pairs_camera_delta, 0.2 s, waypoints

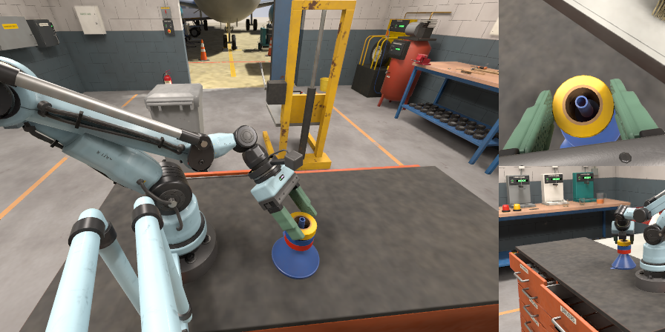R 112 119 461, 58 81 8, -56 47 -69, 61. Camera 484, 0 -82 -57

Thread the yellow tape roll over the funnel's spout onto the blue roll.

position x=+0 y=+1 z=+1 rotation rx=+0.0 ry=+0.0 rz=+0.1 grip=-12
